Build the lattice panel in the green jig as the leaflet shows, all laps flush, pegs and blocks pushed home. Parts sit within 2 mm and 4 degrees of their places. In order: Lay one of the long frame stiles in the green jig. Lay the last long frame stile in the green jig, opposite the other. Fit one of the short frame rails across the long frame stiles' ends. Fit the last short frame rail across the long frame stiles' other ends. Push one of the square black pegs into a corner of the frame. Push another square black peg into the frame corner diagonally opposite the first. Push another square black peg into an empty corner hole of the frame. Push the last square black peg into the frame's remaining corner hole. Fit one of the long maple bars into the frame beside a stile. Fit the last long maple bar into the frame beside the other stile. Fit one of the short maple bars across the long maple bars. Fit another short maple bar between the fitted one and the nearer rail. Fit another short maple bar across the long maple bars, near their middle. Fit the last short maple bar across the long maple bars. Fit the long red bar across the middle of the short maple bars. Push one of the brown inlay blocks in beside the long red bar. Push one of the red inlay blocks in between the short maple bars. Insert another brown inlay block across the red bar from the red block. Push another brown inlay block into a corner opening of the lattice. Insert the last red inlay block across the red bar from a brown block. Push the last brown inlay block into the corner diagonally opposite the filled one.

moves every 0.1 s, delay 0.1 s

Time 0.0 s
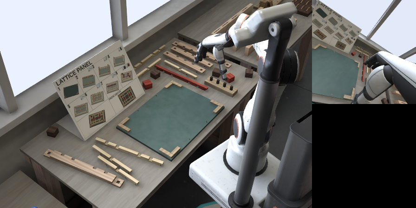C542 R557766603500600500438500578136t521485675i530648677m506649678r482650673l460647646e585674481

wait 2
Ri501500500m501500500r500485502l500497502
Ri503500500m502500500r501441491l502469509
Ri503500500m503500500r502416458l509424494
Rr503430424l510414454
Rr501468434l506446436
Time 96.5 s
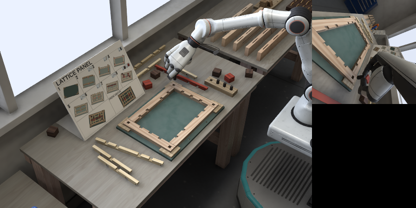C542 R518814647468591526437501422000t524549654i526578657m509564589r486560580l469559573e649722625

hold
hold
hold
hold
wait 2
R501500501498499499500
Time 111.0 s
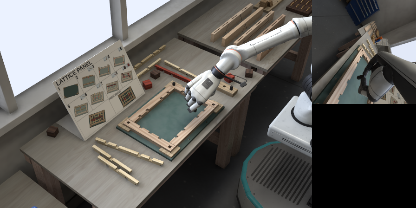C542 R538810583468591527436501423000t524551654i526579656m509564589r486560580l469559572e673714609

R469499454
R469500455
R470500456
R471500457
R474502462
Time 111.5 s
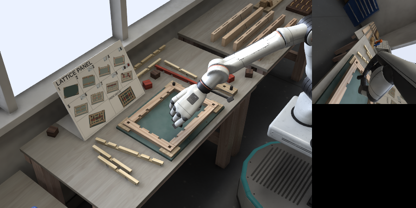C542 R521810558468591527437501423000t524551654i526579656m509564589r486560580l469559572e654720600

R479505469
R485506478499499502500
R492507488
R496505496499499501500
R499503499
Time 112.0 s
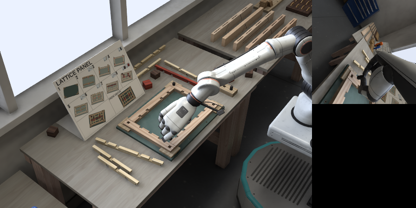C542 R511812543467591527437500422000t524551654i526579656m509564589r486560580l469559572e643727593

hold
hold
hold
hold
hold
hold
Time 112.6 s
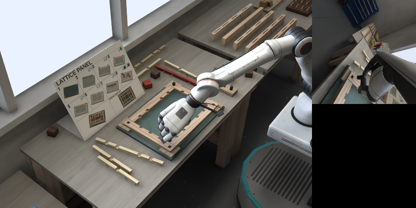C542 R511813543467591526438499422000t524551654i526579656m509564589r486560580l469559572e642727593

R501500501499500500500
R501502501498500498500
R500504501496501496500
R500506501494501495500
R500507501493501495500
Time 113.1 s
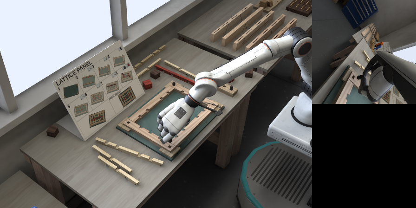C542 R511815543471593522437499423000t524551654i526579656m509564589r486560580l469559572e641728593

R500507501493501495500
R500507501493501495500
R500506501493501495500t502505498r500501499
R501504501495500497500
R501503501497500498500
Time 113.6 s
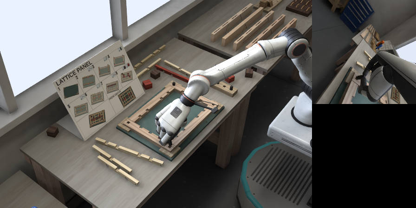C542 R511819542480597511435495424000t525551654i526579656m509564589r486561580l469559572e637730595

R501502500
R501503500
R500502500
R500501500
R499500501
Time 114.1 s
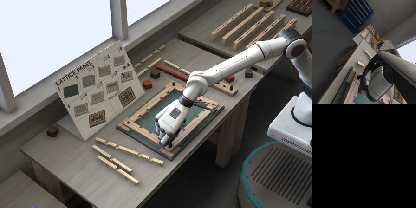C542 R511821542481598509435495424000t525551654i526580657m509564589r486561579l469559572e636731595

R499500503501500501500
R501500501504500505500
R504501498507500509500
R506501496509500511500
R506501497509500510500
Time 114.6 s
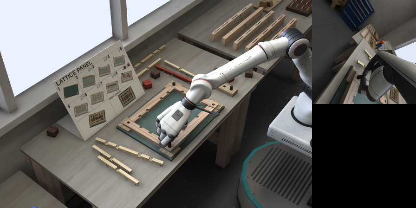C542 R510822543473595516436495424000t525551654i526580657m509564589r486561579l469559572e638729594

R504500497506500507500
hold
hold
hold
hold
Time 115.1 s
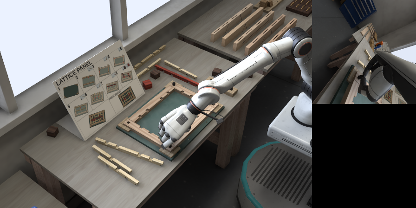C542 R511822542466591523436495423000t525551654i526580657m509564589r486561579l469559572e641728593

hold
R501500501
R502502500
R502504500
R501503500
hold
R501500501
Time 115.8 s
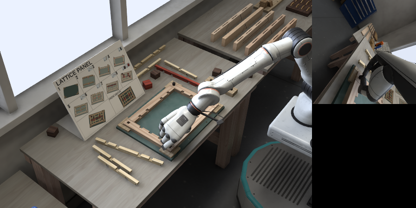C542 R511824542466591523436495423000t525551654i526580657m509564589r486561579l469559572e641728593

hold
hold
Rt500503499i501497498
Rt500501500i500499500
Rt500499500i500501500
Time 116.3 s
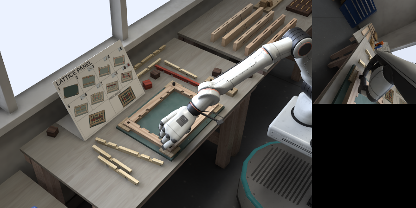C542 R511824542466591523436495423000t525551654i526580657m509564589r486561579l469559572e641728593

Ri500501500
Rt500498500i500502500
Rt500497500i499502500
Rt500494500i499507500m500499502r500499502l500499502
Rt500496500m500499508
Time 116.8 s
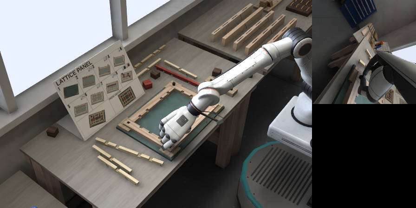C542 R511824542466591523436495423003t525548654i526582657m509564589r486561579l469559572e641728593

Rm500497511r500497509l501497507
Rt500500501m500498510r500498506l501498504
Rm499500508l501498508
Rm500500503r500500503
Rm500501503l501499505
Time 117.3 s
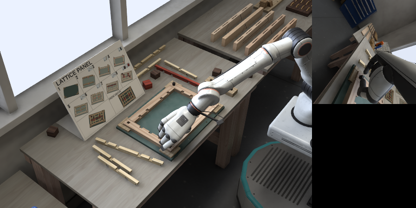C542 R511824542466591523436495423009t525545655i525589657m509561602r486558587l469556579e641728593

Rr500500503
Rr500500503l501500502
R501498500r500500503
R501494500r500500503
R501490501r500499502
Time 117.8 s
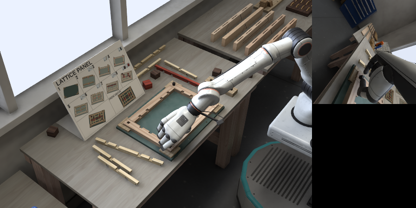C542 R511824542466591523436495423009t525545655i525589657m509562605r486558592l470555585e641728593

R502486503
R505486505
R509491509
R513499512
R510505509
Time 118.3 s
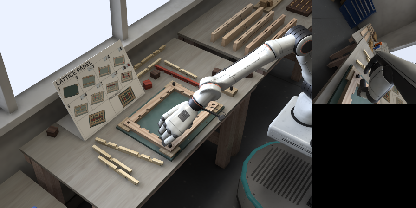C542 R513819544466591523436495423009t525545655i525589657m509562605r486557594l470555585e644726594

R505508504
R501508501
R500506501
R501503501
hold
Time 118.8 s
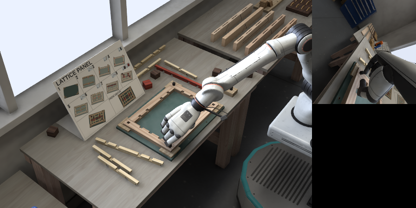C542 R515822546466591523436495423009t525545655i525589657m509562605r486557594l470555585e645725595

hold
hold
R501495500
R501489500
R501481501
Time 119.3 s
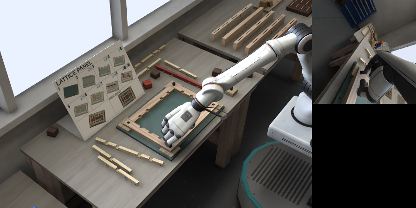C542 R515822546466591523436495423009t525545655i525589657m509562605r486557594l470555585e645725595

R503477504500502500500
R510479512500506500500
R518484521500510500500
R525489530500514500500
R530493536501517499500
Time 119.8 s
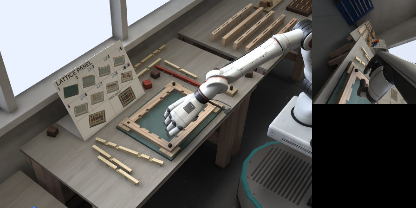C542 R519813551467591525430494429009t525545655i525589657m509562605r486557594l470555585e652721598

R532497538501519499500
R532499538502519499500
R531500538502519499500
R531499539502519499500
R531500539502519498500
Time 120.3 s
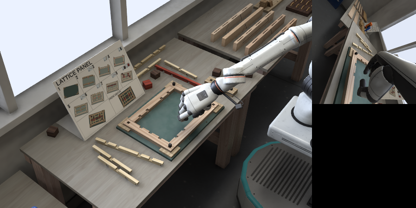C542 R536811572478592534410495456009t525545655i525589657m509562605r486557594l470555585e669715604

R532500538502519498500
R532500539502519498500
R532500539502519499500
R532501540502519498500
R532501540502519498500
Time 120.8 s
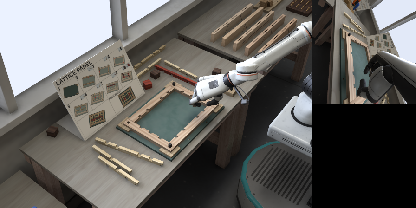C542 R554811593492592539401496489009t525545655i525589657m509562605r486557594l470555585e682713609

R532500541501519498500
R531500540501519498500
R532500540501519498500
R532501540502519498500
R531501540502519498500
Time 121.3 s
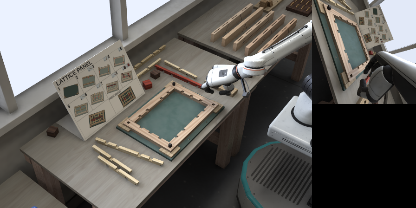C542 R571811614507592539403498523009t525545655i525589657m509562605r486557594l470555585e693713612

R531501539501519498500
R531502539501519498500
R530505538501517498500
R524509530501514498500
R519512522501511498500
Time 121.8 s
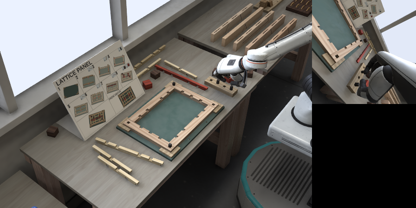C542 R588813635521592534416499554009t525545655i525589657m509562605r486557594l470555585e701714613

R511512514501507499500
R505509506
R502505502
R501502501501500499500
hold
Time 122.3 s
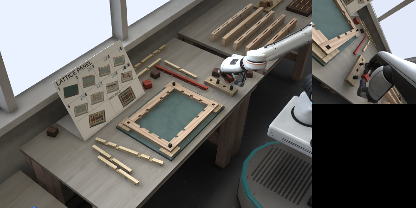C542 R594818641526591532422500563009t525545655i525589657m509562605r486557594l470555585e700714612

hold
hold
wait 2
R500504500
R500510500
R500515500501500500500
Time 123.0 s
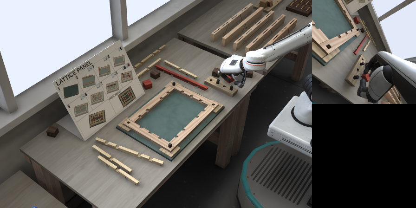C542 R594819641527591532423500563009t525545655i525589657m509562605r486557594l470555585e699714612

R500517500
R500514500
R501510500
R501504500
hold
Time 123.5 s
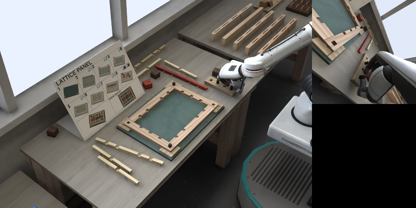C542 R594826641527590533423500563009t525545655i525589657m509562605r486557594l470555585e694713611

hold
Rt500505500i501495500
hold
Ri501494500
Rt499503500i500494500
Ri500494500
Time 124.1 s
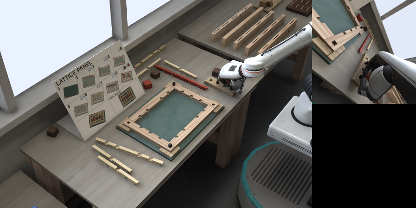C542 R594826641527590533423500563002t525549655i526583657m509562605r486557594l470555585e694713611

Rt500503500i501494500
Rt501500499i501498499
Rt501503497i501497497m500500497r500501497l500501497
Rt501504496i500496496m500499495r500500496l501500496
Rr500500496l501501496
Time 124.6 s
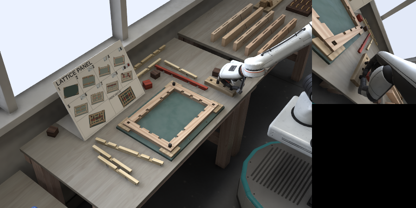C542 R594826641527590533423500563000t525550654i526580657m509562603r486557592l470556583e694713611

Rt500505498i500495498m500500495r500500496l501501496
Rt500505499m500500495r499500496l501501496
Rr499500496
Ri501495498m500500496r500501496l500501497
Rm500500496r500501496l500500497
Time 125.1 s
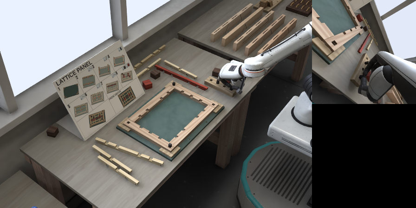C542 R594826641527590533423500563000t524551654i526579656m509561596r486557586l470557577e694713611

R500497500m500500496r500501496l500501497
R500492500m500501497r499501497l500501497
R500483500
R499474498m500502498r500502498l500501498
R492470491
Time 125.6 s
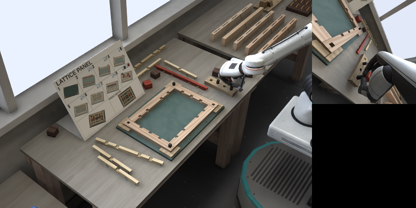C542 R593821641527590533422500563000t524551654i526579657m509562591r486558581l469559573e696713612

R482474479
R473481469500500499500m500501499r499502499
R468490464
R467497462
R468501463
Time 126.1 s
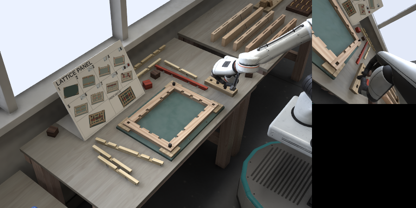C542 R581811626527590534422500563000t524551654i526579657m509564589r486561579l469559572e689713611

R471504467499499500500
R477506474
R485507482
R491507490
R496505496
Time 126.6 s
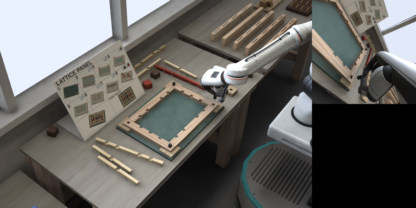C542 R568813611527590534422500563000t524551654i526579657m509564589r485561579l469559572e671714605

hold
hold
hold
hold
hold
hold
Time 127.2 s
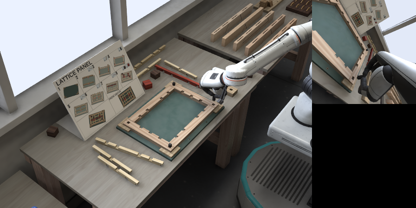C542 R568814611527590533422500562000t524551654i526579657m509564589r485561579l469559572e670715605

R501501501499500501500
R502502501498500502500
R503504501497501504500
R503505501495501506500
R503506502494501507500
R503506502494501507500
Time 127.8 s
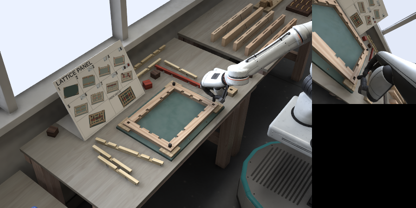C542 R568817611522593529422499563000t524551654i526579657m509564589r485561579l469559572e673714606

R503506502495501507500
R503505501495500506500
R503504501496500504500
R502502501498501503500
R501502501
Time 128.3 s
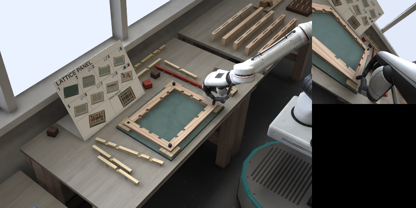C542 R569820611512597520423497564000t524551654i526579657m509564589r485561579l469559572e679713608

R501503500
R500503501
R500502502
R502501503
R503501503501500500500
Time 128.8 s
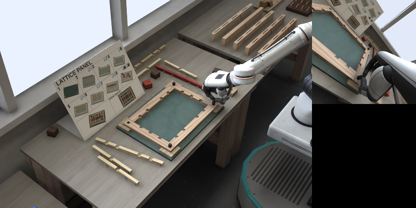C542 R568822611511597519424496565000t524551654i526579657m509564589r485561579l469559572e679713608

R501500501504500496500
R499501497508500493500
R497502495510500491500
R497502496510500491500
R498502498507500494500
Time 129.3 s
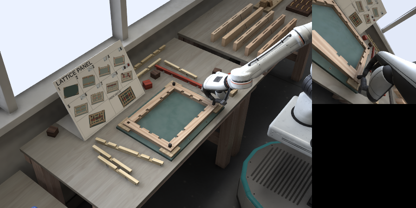C542 R569822611519594529424496564000t524551654i526579657m509564589r485561579l469559572e672714606

hold
hold
hold
R501501500
R501502500
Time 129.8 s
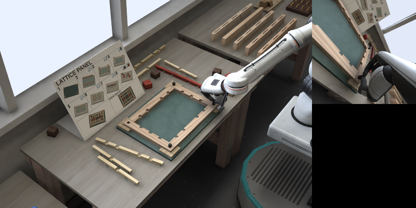C542 R568823611524591534423496564000t524551654i526579657m509564589r485561579l469559572e667715603

R500503500
R500503501
hold
hold
R501500500
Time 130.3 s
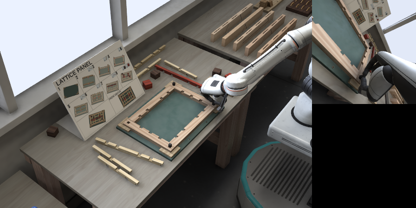C542 R568824611524591534423496564000t524551654i526579657m509564589r485561579l469559572e667716603

hold
Rt501504499i501496498
Rt500501500i500499500
Rt500499500i500501500
Rt500499500i500501500
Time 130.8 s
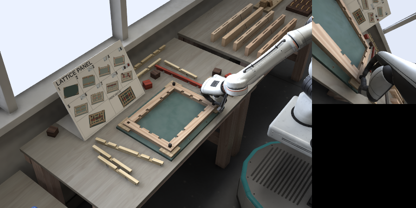C542 R568825611524591534423496564000t524550654i526579657m509564589r485561579l469559572e667716603

Rt500498499i500502499
Rt500497500i500502500
Rt500494500i499507500m500499503r500499502l500499502
Rt500496500i499507500m500499508
Rt500498500m500499508r500497508l500499506
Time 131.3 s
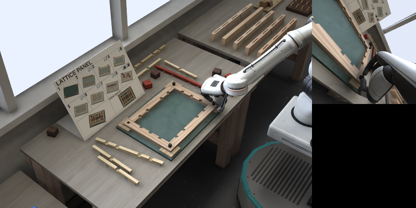C542 R568825611524591534423496564006t524546654i526584657m509564589r486561580l469559572e667716603

Rm499500509r500498506l502496506
Rm499499508l501498508
Rm500500503r500500503
Rm500500503r500500503l500501504
Rm500500503r500500503
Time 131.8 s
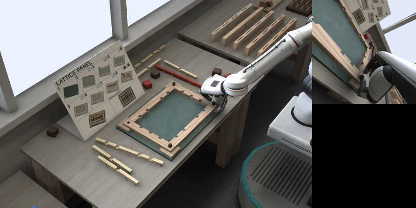C542 R568825611524591534423496564010t524544654i525589657m509562602r486558588l469556582e667716603

Rm500500503r500500503l501500502
R501498500m500500502r500500503
R501495500m500500501
R501491500r500499502
R503488499
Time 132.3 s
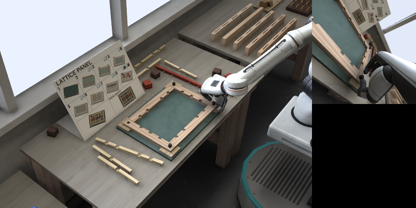C542 R568824611524591534423496564010t524544654i525589657m509562605r486558593l470556585e667715603

R505487496
R510492492
R512500489
R509506493
R504508497
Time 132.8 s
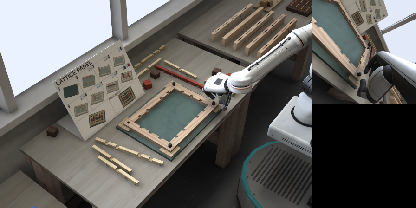C542 R572820607524591534423496564010t524544654i525589657m509562605r486557594l470556585e671715604

R502508500
R501506500
R501504501
R501503501
hold
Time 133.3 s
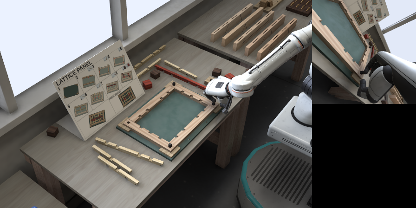C542 R572823606524591535423495564010t524544654i525588655m509562605r486557594l470556585e670715603

Ri499501502
R501502501
R501498501
R502492501i499501502
R502483503
R501476506i500499500
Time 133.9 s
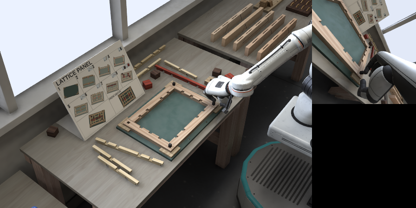C542 R573822606524591534423496564010t524544654i525589657m509562605r486557594l470556585e671715604

R502477519i500499499
R504483532500500499500
R506489543499499498500
R507494548
R507497552500500499500
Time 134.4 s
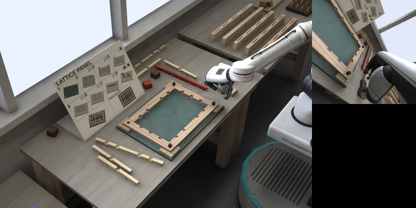C542 R574812619525591534423498564010t524544654i525589657m509562605r486557594l470556585e679713608

R507500552
R506502549501500500500
R506504545501500500500
R505508537501499500500
R504511527501499500500
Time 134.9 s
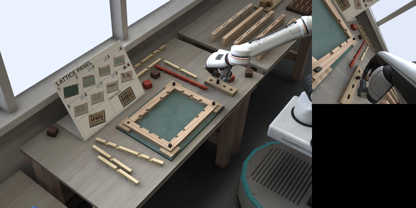C542 R577812645527591532423500564010t524544654i525589657m509562605r486557594l470556585e685713611

R503511516501500500500
R502509507
R501505502
hold
hold
